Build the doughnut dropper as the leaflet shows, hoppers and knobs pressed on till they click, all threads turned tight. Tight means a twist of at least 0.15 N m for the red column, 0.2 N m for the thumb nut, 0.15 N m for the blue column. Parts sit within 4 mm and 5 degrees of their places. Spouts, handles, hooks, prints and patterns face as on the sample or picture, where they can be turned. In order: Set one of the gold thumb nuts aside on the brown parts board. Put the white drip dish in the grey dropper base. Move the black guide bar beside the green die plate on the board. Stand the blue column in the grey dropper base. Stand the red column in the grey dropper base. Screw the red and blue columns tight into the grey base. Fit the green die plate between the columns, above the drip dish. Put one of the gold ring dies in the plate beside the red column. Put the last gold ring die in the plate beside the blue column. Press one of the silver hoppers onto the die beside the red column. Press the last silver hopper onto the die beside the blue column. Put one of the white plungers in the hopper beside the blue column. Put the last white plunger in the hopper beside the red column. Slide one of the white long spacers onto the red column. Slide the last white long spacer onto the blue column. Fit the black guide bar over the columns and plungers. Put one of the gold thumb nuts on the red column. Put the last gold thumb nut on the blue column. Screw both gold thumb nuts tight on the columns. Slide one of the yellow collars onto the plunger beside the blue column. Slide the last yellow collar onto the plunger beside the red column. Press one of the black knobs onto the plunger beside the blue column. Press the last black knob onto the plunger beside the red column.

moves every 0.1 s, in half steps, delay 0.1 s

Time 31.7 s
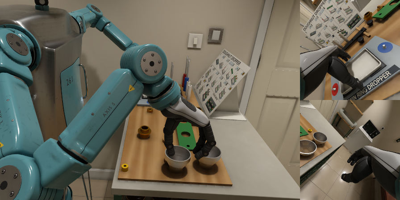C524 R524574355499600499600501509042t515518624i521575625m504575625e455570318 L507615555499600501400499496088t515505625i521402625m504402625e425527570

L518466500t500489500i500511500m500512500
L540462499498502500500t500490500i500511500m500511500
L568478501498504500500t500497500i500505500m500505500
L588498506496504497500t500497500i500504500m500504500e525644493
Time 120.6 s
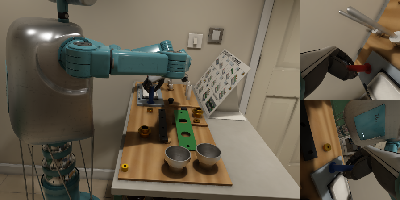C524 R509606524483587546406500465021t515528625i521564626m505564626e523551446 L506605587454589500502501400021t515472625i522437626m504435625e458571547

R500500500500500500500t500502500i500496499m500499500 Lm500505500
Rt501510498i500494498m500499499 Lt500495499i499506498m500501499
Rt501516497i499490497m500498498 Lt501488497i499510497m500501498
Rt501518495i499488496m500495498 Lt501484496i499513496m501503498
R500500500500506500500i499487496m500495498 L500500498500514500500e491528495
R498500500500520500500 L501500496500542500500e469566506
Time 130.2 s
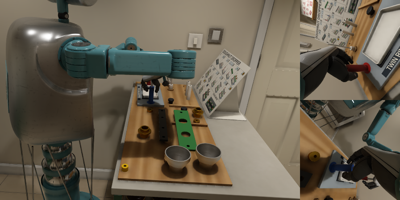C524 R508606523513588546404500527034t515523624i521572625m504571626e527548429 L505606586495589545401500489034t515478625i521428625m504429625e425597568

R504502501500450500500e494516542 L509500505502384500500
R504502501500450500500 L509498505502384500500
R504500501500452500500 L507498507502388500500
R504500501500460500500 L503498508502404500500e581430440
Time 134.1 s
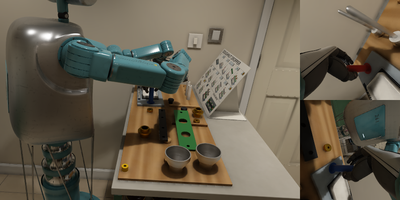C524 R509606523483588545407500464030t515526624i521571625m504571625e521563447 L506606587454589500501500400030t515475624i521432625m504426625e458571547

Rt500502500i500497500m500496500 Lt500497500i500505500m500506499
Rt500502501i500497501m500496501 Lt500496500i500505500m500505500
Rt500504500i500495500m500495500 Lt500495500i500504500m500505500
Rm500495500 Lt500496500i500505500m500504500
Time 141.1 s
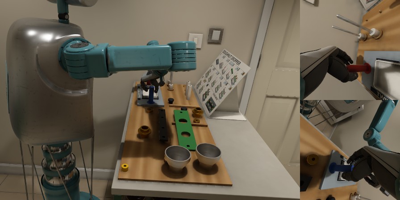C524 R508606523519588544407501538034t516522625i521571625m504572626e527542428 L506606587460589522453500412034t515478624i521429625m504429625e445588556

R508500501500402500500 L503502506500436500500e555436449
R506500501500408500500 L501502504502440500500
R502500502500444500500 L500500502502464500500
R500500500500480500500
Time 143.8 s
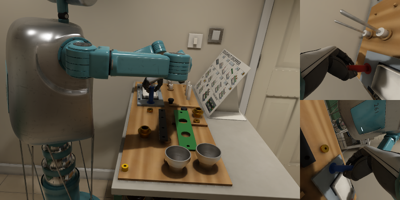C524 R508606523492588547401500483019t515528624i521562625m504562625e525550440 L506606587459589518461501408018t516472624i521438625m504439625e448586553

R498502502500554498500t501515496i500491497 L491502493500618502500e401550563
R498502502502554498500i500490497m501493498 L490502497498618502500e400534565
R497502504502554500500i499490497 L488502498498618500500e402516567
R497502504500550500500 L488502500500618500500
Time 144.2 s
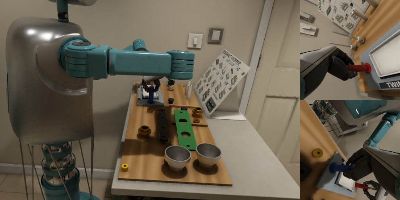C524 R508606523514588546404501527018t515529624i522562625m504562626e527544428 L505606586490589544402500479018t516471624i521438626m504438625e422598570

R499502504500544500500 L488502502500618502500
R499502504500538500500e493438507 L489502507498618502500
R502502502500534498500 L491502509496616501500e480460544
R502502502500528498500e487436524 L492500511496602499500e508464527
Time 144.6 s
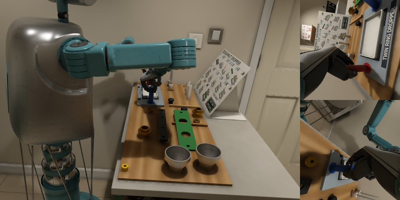C524 R507606524526588541415501553018t515529624i521561625m504562626e526536428 L505606586523589540415499553018t516471624i521438626m504438625e411593580

L497500508498560498500
R504502501500504500500
hold
hold
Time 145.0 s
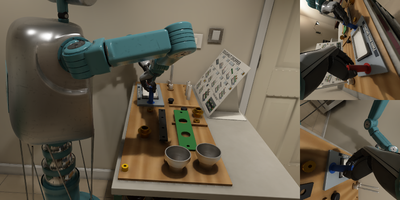C524 R507606524531587538422500563018t515529624i521561625m504562626e525527431 L504606586540589523449501586018t516471624i521438626m504438625e412589583

hold
Rt502514496i499491497 Lt500486496
Rt501506499i500496499m500497499 L500500502500498502500t500494498i500505498m500502499
R504502501500492500500t500499500i500501500m500501500 L500500500500492500500t500501500i500499500m500499500
R506502501500484500500 L502500500500478500500i500499500m500499500
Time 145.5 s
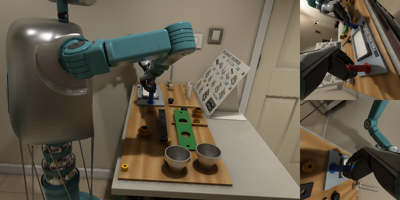C524 R507606524530587538421500561019t515528625i521562625m504562626e525530430 L504606586538589524447500585020t516472624i521437626m504437625e412589583

R506502499498478500500t499499500i500502500m500502500 L505502497500442502500t500502500i500498500m500498500
R504502499498474498500t500498500i500502500m500502500 L507502495500406502500t500502500i500498500m500498500
R504502499500468500500t500496500i500503500m500504500 L509502495500390498500t500504500i500497500m500496500e520538460
R506502497500462500500t500494500i500508500m500508500 L513498496500386498500t500505500i500492500m500493500e550534446
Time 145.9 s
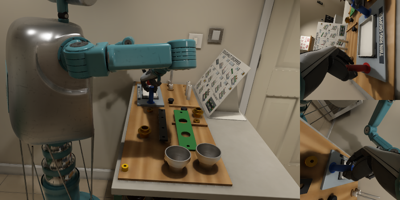C524 R508606524523588543411501545025t515526624i521565626m504565626e527541427 L505606586518589541409500540025t515474624i521434626m504435626e412595579

R506502497500458500500t500496500 L512498498500384498500e573520439
R504500501500454500500t500498500i500504500m500504499 L512498502502384500500t500502500i500496500
R502500500500452500500 L510500503502384500500
R504500501500450500500 L509500505502386500500
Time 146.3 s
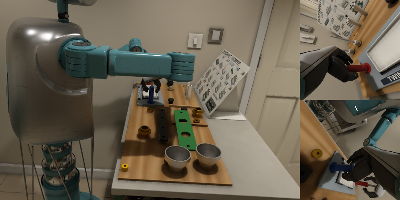C524 R508606524509588547402501517035t515522624i521572626m504571626e527548430 L505606586486589542405500468035t515478624i521428626m504429626e424597569

R506500501500450500500e492510547 L509498507502386500500
R504500501500452500500 L507498509502388502500
R504500501498460500500 L505498509500404500500e583432439
R502500500498468500500 L501500506500420500500e569434441
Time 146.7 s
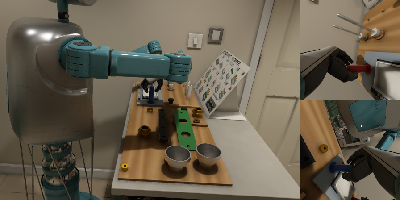C524 R509606524491587548402500482034t515522624i521571626m504571625e525551439 L506606587459589518460500408035t515478624i521428626m504428626e445588556

R502500500500470500500 L499502504500430502500
R502500500500480500500 L500502500500454502500
L500500500500482502500
R500500500 L498502500500496500500
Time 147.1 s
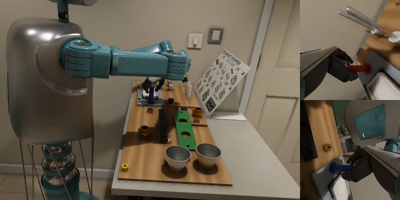C524 R509606524483588545407500464034t515522624i521571626m504571625e523552446 L506606587455589500501500400035t515478624i521428626m504428626e457573547

hold
hold
hold
Rt500505500i500495500m500496500 Lt500495500i500506500m500505500
Rt500506500i500494500m500495500 Lt500494500i500507500m500506500
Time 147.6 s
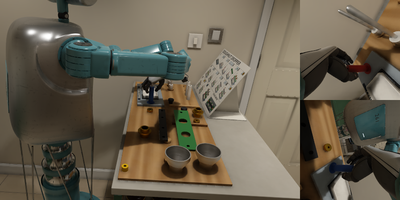C524 R509606524483588545406500465034t515522624i521571626m504571625e523552447 L506606587455589500502500400035t515478624i521428626m504428626e457572547

Rt500506500i500494500 Li500507500
Rt500505500i500494500m500495500 Lt500495500i500507499m500506499
Rt500505500i500494500m500495500 Lt500501500i500507500m500506500
Rt500499500i500494500m500495500 Li500506500
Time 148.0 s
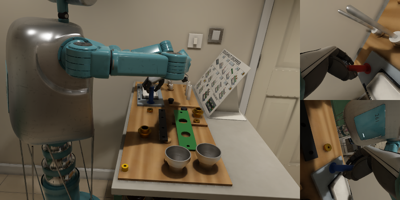C524 R509606523483588545406500465023t515528625i521565626m504566625e523552447 L506606587455589500502500400023t515473625i521436626m504435626e457572547

Rt500501499i500497499m500499500 Li500501500m500505500
Rt501508498i499494498m500499499 Lt500493499i499504498m500501499
Rt501515496i499491497m500498498 Lt500487497i499508497m500502498
Rt501518495i499489496m500496498 L500500498t501484496i499511496m500503497
R500500500500502500500t501516495i499488496m500495498 L500500498500508500500i500510497m500504498
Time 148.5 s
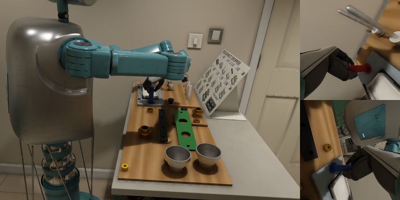C524 R509606523483588545406500465019t515529624i521563626m504564625e523552447 L506606587455589500501500400020t515473624i521438626m504438625e457572547

R498500500500514500500 L500498498500534500500i500511496m500505498
R496500499500528500500 L499498496500558500500e454574524
R496500499500534500500 L499498494500568500500t501485496e441568546
R496500501500540498500 L497500492500584500500t501484495i499511496
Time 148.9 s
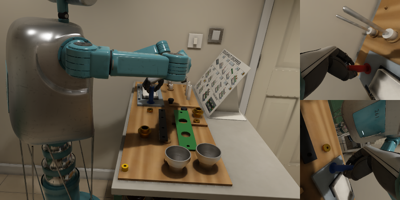C524 R509606523488588546403500475018t515530624i521563626m504563625e524552443 L506606587456589510479500402018t516472624i522439625m504439625e452581549

R496500501500548498500e511484449 L495500491500604500500e413566559
R496500501502554498500 L493500491500616502500e403556563
R496500501502556500500 L491500495500618502500e400540565
R496500501502554500500 L488500496498616500500e402524565
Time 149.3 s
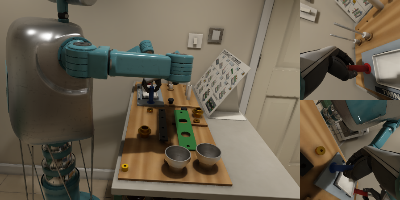C524 R508606523505588548400501509018t515530624i521563626m504563625e527549433 L506606586474589537419500442018t516472624i522439625m504439625e434595562

R497500504500550500500 L488500498498616500500
R497500504500544500500 L488500502498618500500
R497500504502540500500e496444501 L489500505498618502500
R499500504502536500500 L489500507498616502500e467462548
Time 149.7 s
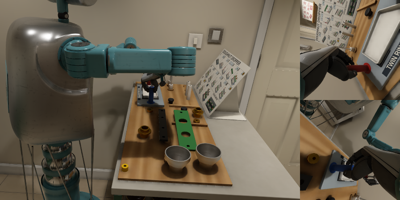C524 R508606524522588543410501544018t515530624i521563626m504563625e527542427 L505606586511589545403500525018t516471624i522439625m504439625e415597576

R499500504500530500500 L490500511496612499500e499460534
R500500502500520500500 L495498509496578497500
L499498506498532500500
L502498502500506500500
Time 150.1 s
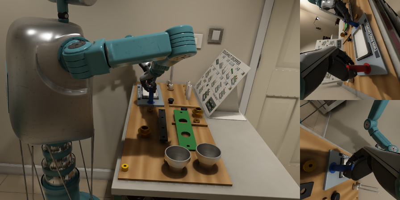C524 R508606524531587537422500563018t515530624i521563626m504563625e525528431 L504606586539589523449501586018t515471624i522439625m504438625e412589583

hold
hold
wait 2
Rt501509498i500493498m500497499 Lt500491498i499507498m500503499
R502500502500498500500t500502500i500499500m500499500 L500500502500498500500t500498500i500501500m500501500
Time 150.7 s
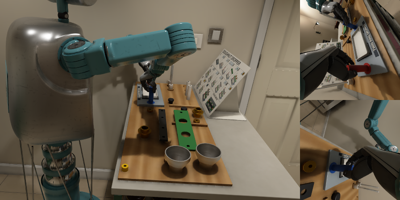C524 R508606524531587537422501563018t515530624i521563626m504563625e525528431 L504606586539589523449501586018t516471624i522439625m504439625e412589583

R502500502500492498500t500499500i500501500m500501500 L500500500500490500500t500501500i500499500m500499500
R504500501500484500500t500499500i500502500m500502500 L502500500500478500500t500501500i500499500m500498500
R504502499498470500500t500498500i500502500m500503500 L504500499500448502500t500502500i500498500m500498500
R505502497498458500500t499498500i500502500m500503500 L507502495500418502500t500503500i500498500m500497500
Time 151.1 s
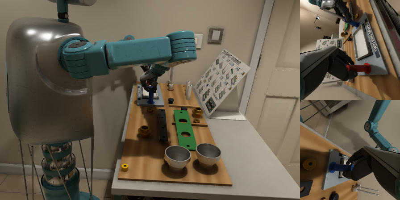C524 R508606524528587540417501556022t516528624i522565626m504564625e526533429 L504606586536589527438501579022t516473624i522436626m504436625e411590583

R506502497500446500500t499494499i499507499m500506500 L507502493500402500500t500506500i500492500m500493500e511532467
R506502497500436500500t500496500i499507499 L509500495500400498500t500504500i499492499e534532456
R506500499500430500500t500497500i500505499 L510498499500398498500i499494500m500495500e555524449
R506500501500426500500i500501500 L510500501500398500500
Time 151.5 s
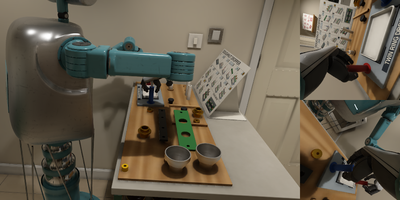C524 R508606523509588547402501517033t515523624i521572625m504570625e527547429 L505606586509589544402500520033t515478624i522429625m504430625e414595577

R506500501500426502500 L510500501502398500500
R506500501498430500500e479506582 L508500501502406500500i500501500
R504500501498456500500 L504500501502440500500
hold
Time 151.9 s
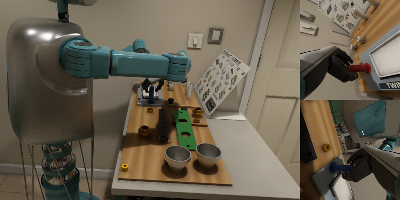C524 R509606524484588546406500467034t515523624i521572625m504571625e524552444 L506606586479589540412501453035t515478624i521428626m504429625e429596565

R498500498500498498500 L500500500
R500500498
hold
hold
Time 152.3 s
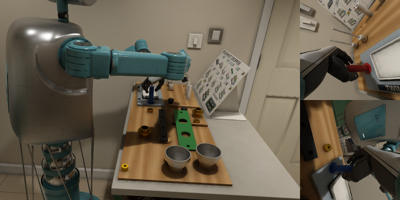C524 R509606523483588545407500464034t515523624i521571625m504571625e523552447 L506606586477589540414501449034t515478624i521429626m504429625e432595564

hold
Rt500497500i500503500m500503500 Lt500502500i500497500m500497500
Rt500495500i500504500m500505500 Lt500504500i500496500m500495500
hold
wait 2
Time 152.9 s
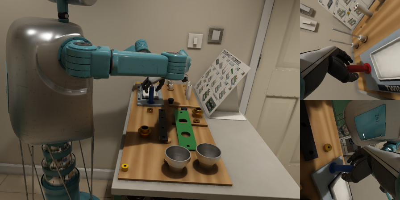C524 R509606523483588545407501464041t515519624i521575625m504575625e523552447 L506606586477589540414501449041t515481624i521425626m504425625e432595564

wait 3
L500498500
R500496502 L500494500
R500492502 L500492500
R500492500
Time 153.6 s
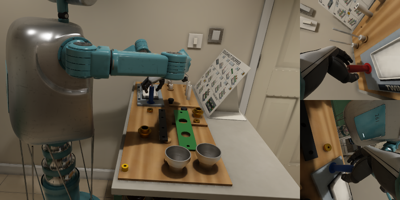C524 R509605524483588545407501464043t515518624i521575625m504576625e523552447 L506605586477589540414501449043t515482624i521425626m504424625e432595564

L500498500
hold
hold
hold
Re500514502
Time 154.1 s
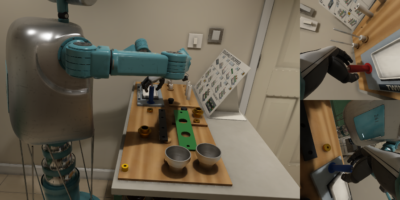C524 R509605524483588545407501464043t515518624i521575625m504576625e523551447 L506605586477589540414501449043t515482624i521425626m504424625e432595564

Re498530500
Re496538499
Re494538501
Re492538503
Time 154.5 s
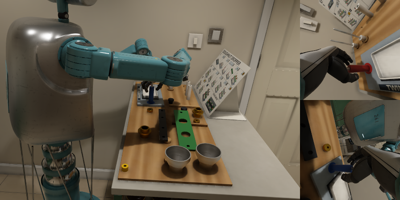C524 R509605524483588545407500464043t515518624i521575625m504576625e522559446 L506605586478589540414501449043t515482624i521425626m504424625e432595564

Re493532505
hold
hold
hold
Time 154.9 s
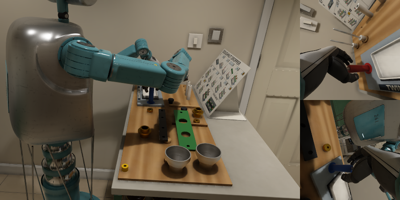C524 R509605524483588545407500464043t515518624i521575625m504576625e521563447 L506605586477589540414501449043t515482624i521425626m504424625e432595564

hold
R500504500t500504500i500496500m500496500 L500502500500498500500t500496500i500504500m500505500
R500506500i500498500m500499500 L500506500t500495500m500502500
R498506498t501510499i500495500m500498500 L500506500500492500500t500497500m500502500
R498504498t500502500i500498500m500498500 L502506500500480500500t500497500i500503500m500501500
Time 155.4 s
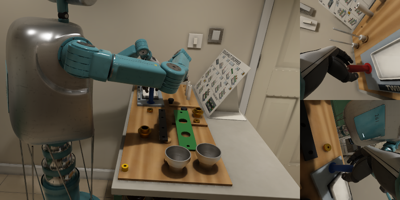C524 R509605524483588545407501464038t515521624i521573625m504574625e521563447 L506606586477589539415501448036t515478624i521428626m504427625e432595564

R500504500t500504500i500497500 L504502503500454500500t499500500i500501500m500502500
Rt500498500i501500500 L505500505498428500500
Rt500498500i500501500 L505500505500416500500i500499500
Ri500501500 L505498507500414500500e574440447
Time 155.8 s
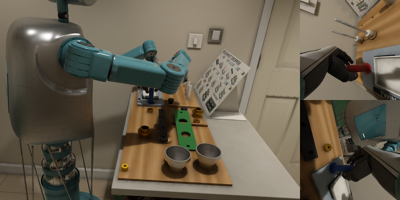C524 R509606523483588545407500464033t515524624i521571625m504572625e521563446 L506606587461589523449500414034t515478624i521429626m504429625e444589556

L503498508500420500500e571434441
L501500506502426500500t501500500e563422450
L500502502502446500500
L500502500502476500500
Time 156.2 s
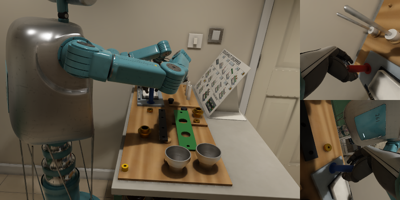C524 R509606523483588545407501464034t515522624i521571625m504572625e521563446 L506606587455589502496500400034t515478624i521429626m504429625e455577548

hold
hold
hold
Rt500504500i500496500m500496500 Lt500495500i500506500m500505500
hold
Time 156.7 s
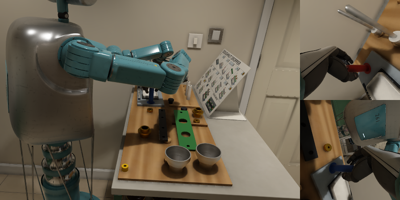C524 R509606523483588545407501464034t515522624i521571625m504572625e521563446 L506606587455589500501501400034t515478624i521429626m504429625e457572547

Rt500504500i500496500m500496500 Li500506500m500505500
Rt500504500i500495500m500496500 Lt500496500i500507500m500506500
Rm500496500 Lt500496500i500506500m500505500
Rt500503500i500495500m500496500 Li500507500m500506500
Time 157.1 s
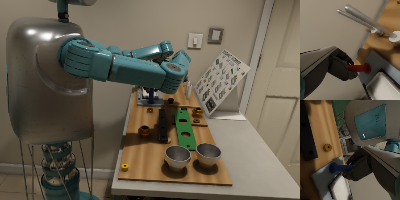C524 R509606523483588545407501464024t515527624i521566625m504566625e521563446 L506606587455589500501501400022t516473624i521436626m504436626e457572547

Rt500499500i500495500m500496500 Lt500501500i500501499m500506500
Ri500500499m500496500 L500500500t500496499i499505498m500501499
Ri500501500m500495500 Lt500490497i499509497m501502498
Rt500504499i500497499m501500500 Lt501483495i499512496m501503497
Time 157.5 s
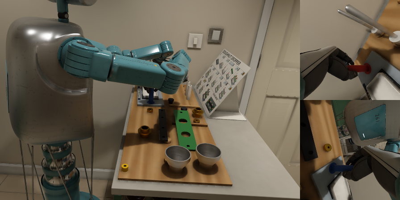C524 R508606523483588545407500464022t515526624i521564625m504563625e521563446 L506606587455589500501501400020t516473625i521438626m504438626e457572547

Rt501510498i500492499m500499499 Lt501485496
hold
R498500500500524500500t500510498i499493498m500497498 L500498498500508500500
R494500499500566500500i499492498 L500498498498520500500m500504499
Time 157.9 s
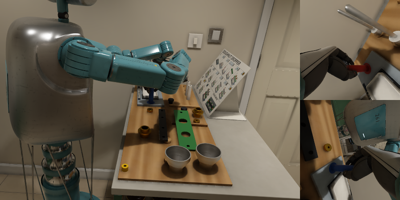C524 R508606524484588545406501466019t516529624i522562626m504563625e521563446 L506606587455589501500501400018t516472624i521438626m504438625e457572547

R492502499502596500500t501511497i499491497m500496498 L501498496500530500500
R492502501502602500500t501512497i499490497 L501500496500534500500t501485496e472544516
R492502503502596500500t502514496i499489496m500495498 L499500496500534500500t501485496i499512496m500505498
R494500503502586500500 L499500496500534502500t501484496i499513496e470530528
